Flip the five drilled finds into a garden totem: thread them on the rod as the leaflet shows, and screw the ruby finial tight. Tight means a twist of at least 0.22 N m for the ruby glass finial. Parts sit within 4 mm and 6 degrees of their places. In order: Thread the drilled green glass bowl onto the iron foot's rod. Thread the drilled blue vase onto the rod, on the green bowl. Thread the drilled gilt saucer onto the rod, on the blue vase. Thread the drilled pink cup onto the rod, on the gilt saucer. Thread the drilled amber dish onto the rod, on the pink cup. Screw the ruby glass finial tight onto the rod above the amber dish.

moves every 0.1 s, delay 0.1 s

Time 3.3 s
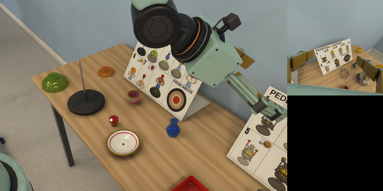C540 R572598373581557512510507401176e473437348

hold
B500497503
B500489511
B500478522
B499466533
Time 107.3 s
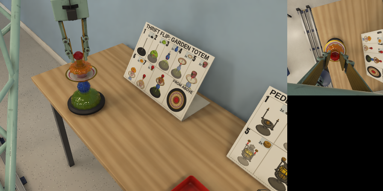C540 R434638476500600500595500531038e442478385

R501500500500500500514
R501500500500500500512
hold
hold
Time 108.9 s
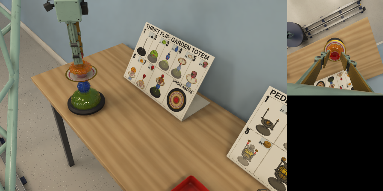C540 R434638476500600500481500598050e443478385

R501500500500460500500
R500500500500460500500
R500500500500461500500
R500500500500461499500
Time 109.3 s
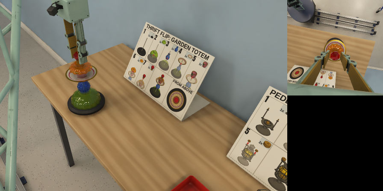C540 R434638476500600500427500569050e443478385

R500500500500460499500
R500500500500460500500
R500500500500460500500
R500500500500460500500
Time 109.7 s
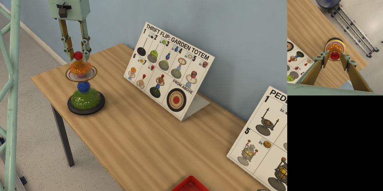C540 R435638476500600500401500514050e442478385

R500500500500460500500
R500500500500460500500
R500500500500464500500
R500500500500479500500
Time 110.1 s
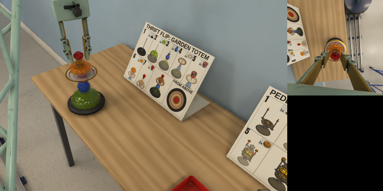C540 R434638476500600500411500454050e443478385

hold
hold
R500500500500501500460
R500500500500500500460
R500500500500500500460
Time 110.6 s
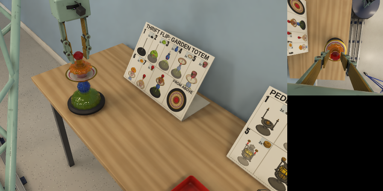C540 R434638476500600500417500444050e443478385

R500500500500500500460
hold
hold
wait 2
R500500500500518500500
